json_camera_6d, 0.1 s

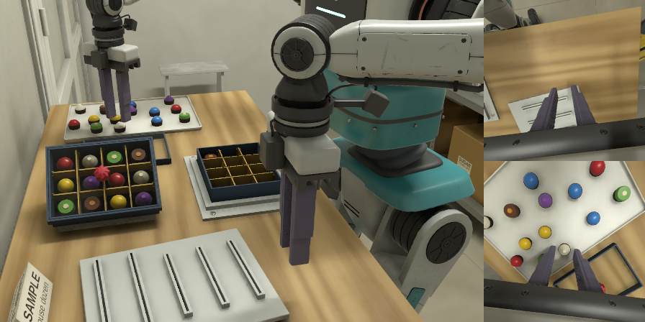R -292 -110 1183, 0 90 44, 85 23 -48, 37. L 68 110 649, 0 90 44, 22 43 -87, 28. Base. Camera 475, 0 -90 -45
{"right": {"position": [-0.292, -0.110, 1.183], "rotation": [0.530, -0.378, 0.760, 0.848, 0.231, -0.476], "gripper": 0.037}, "left": {"position": [0.068, 0.110, 0.649], "rotation": [0.974, -0.100, 0.201, 0.225, 0.432, -0.874], "gripper": 0.028}, "base": [0.000, 0.000, 0.000]}

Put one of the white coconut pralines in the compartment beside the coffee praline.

{"right": {"position": [-0.292, -0.109, 1.184], "rotation": [0.526, -0.376, 0.763, 0.850, 0.236, -0.470], "gripper": 0.037}, "left": {"position": [0.068, 0.110, 0.649], "rotation": [0.974, -0.098, 0.202, 0.225, 0.432, -0.874], "gripper": 0.028}, "base": [0.000, 0.000, 0.000]}
